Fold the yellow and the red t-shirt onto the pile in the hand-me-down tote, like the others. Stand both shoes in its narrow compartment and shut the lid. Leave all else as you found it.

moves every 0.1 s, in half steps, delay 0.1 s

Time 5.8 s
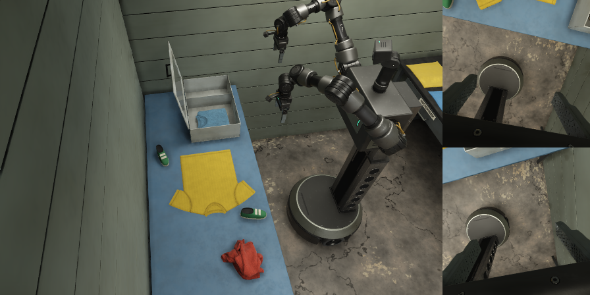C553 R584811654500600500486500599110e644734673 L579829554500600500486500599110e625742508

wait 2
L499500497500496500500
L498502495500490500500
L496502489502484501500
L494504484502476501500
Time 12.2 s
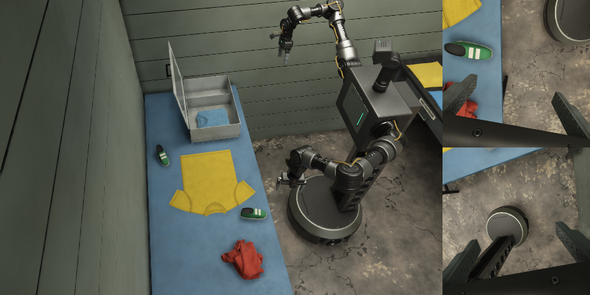C553 R597834668495595469484530594110e662766700 L588874464500600500600500496110e626780424

R512596459470488504500
R502600444469490501500e490626526
R492600421470492499500e474630514
R484594400470490499500e457630502
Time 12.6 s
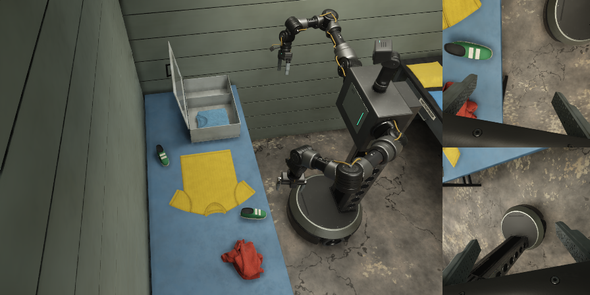C553 R598853657497586449477549584110e660791706 L588874465500600500600500496110e626780424

R478584375471484500500e440628488
R478574358473478501500e422618473
R474554341477472503500e407598457
R483546331479468502500e396586443
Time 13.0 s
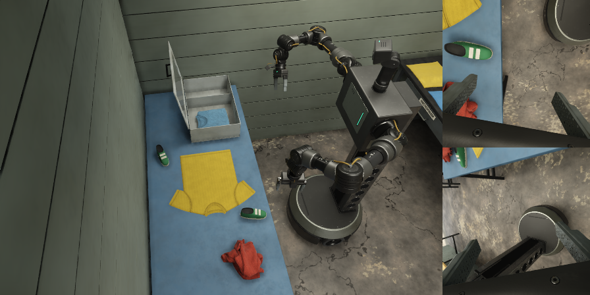C553 R593868630505575434466563569110e646815702 L588874465500600500600500496110e626780424

R487532322484464506500e385568429
R495518324490460508500e379544418
R504508330495458511500e374522406
R512502345500458513500e380498403
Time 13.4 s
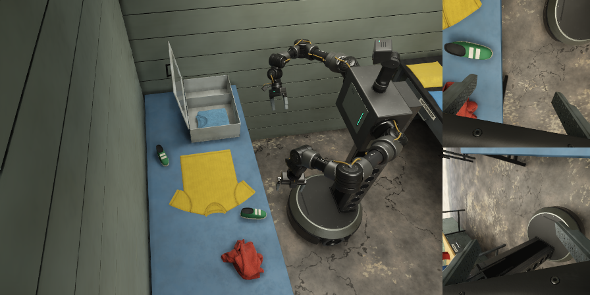C553 R591873596521570432446566552110e622825686 L588874464500600500600500496110e626780424

R520498357506456516500e387478397
R526496373509456518500e391462388
R527498389515456520500e403442387
R525502412519460522500e417430389
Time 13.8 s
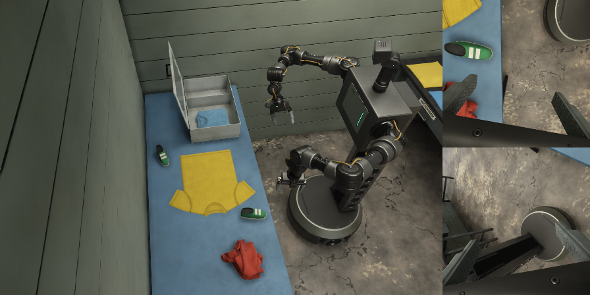C553 R595873570531577444426556536110e600819664 L588874464500600500600500496110e626780424

R521502430521462525500e431420391
R516504450523464526500e446418393
R510504465525466527500e456412394
R501506478525472527500e470410402
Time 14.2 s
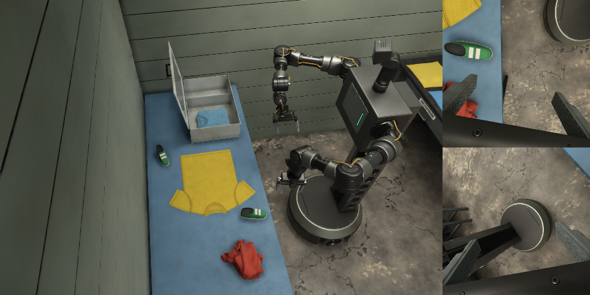C553 R599874558528589465410537522110e588802643 L588874464500600500600500496110e626780424

R493506490525476527500e480410414
R487502499523478526500e490418416
R484502506522480523500e497426426
R482498511520484523500e503432435
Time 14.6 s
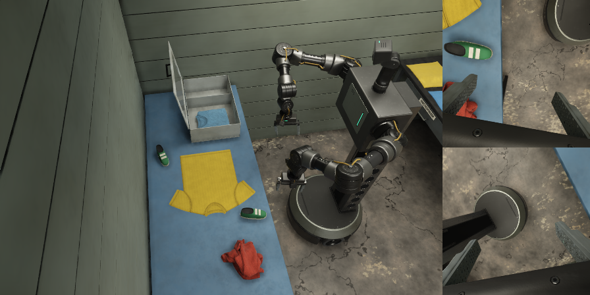C553 R597875557516597484402518512110e585786626 L588874464500600500600500496110e626780424

R478496514519486522500e507442442
R478496514518490519500e508450449
R481494513515492516500e509458458
R484496510510494511500e508470468
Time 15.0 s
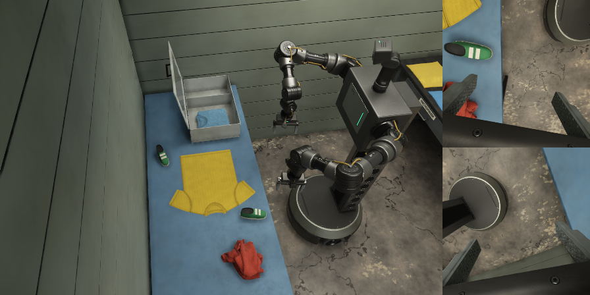C553 R592874560504600497400504506110e586776616 L588874464500600500600500496110e626780424

R490496508507496508500e507478481
Re504490486
hold
hold
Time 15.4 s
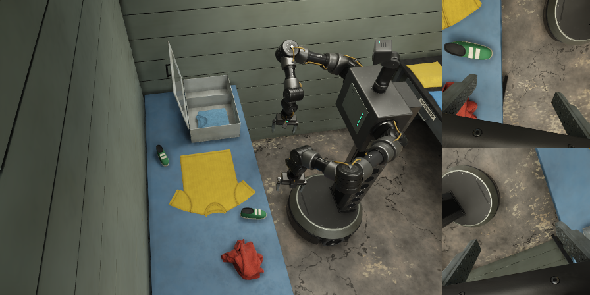C553 R591874561500600500400500504110e587773613 L588874464500600500600500496110e626780424

hold
R500500500 B500500499
B502500494
B506500484
B511500472
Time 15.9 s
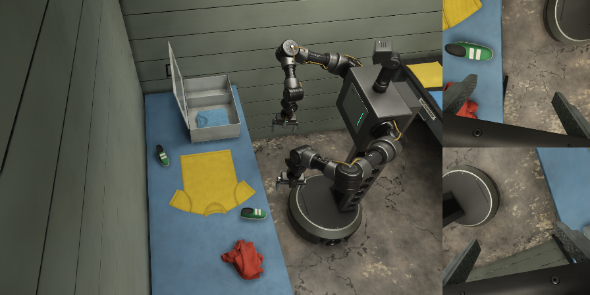C553 R591874563500600500400500506110e587773616 L586874466500600500600500495110e623780425

R496502505 L496500505 B514500462
B518499452
L496500505 B521499444
B524499437
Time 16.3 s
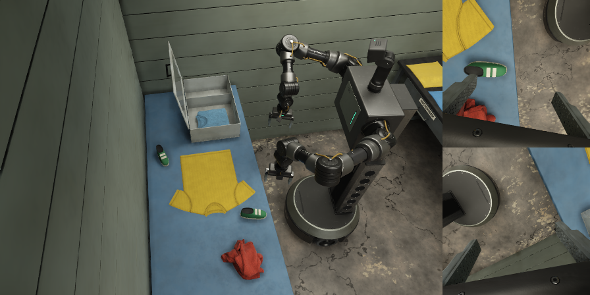C553 R586874577500600500402500519110e590773630 L568874482500600500598500482110e600780436

B526498431
R501500503 L499500502 B528498424
B530498419
L500500504 B531497417
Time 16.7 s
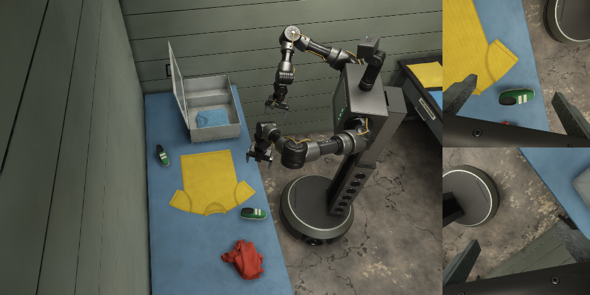C553 R583874601500600500408500539110e597773652 L545874512500600500592500462110e567780460

B532497414
B533497414
B532497418
B530498420
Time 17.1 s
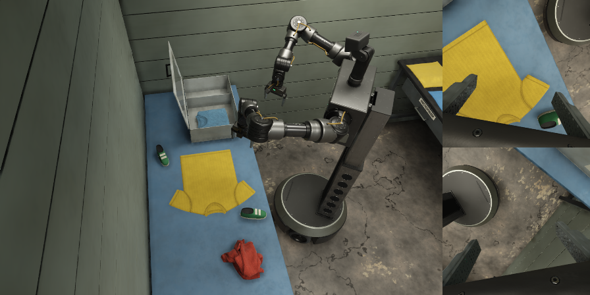C553 R585874629500600500420500560110e612773675 L527874552500600500580500440110e536780496

B529498422
B527498428
B526498431
B523498439
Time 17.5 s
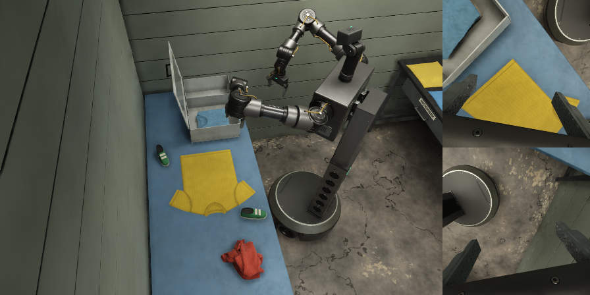C553 R593874652500600500434500575110e628773691 L520874589500600500566500425110e517780533

B520499448
R499498497 B516499458
L500498496 B512499468
L501498494 B508499476
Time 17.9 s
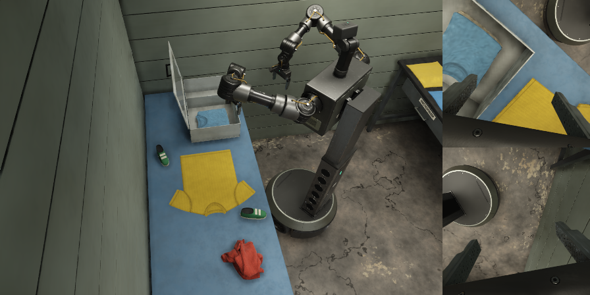C553 R599874665500600500444500583110e640773699 L519874611500600500556500417110e509780556

L501498494 B504499487
R499500497 B502499499
B503499508
L499500497 B506499518
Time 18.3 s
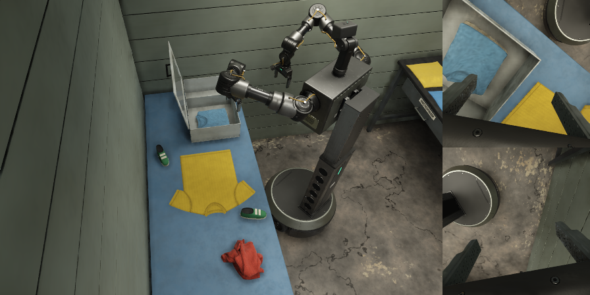C553 R600874667500600500446500584110e640773700 L519874614500600500555500416110e508780559

B509500528
R497500501500498500500 L496502498 B512500538
B514500547
R497500497 B517500555
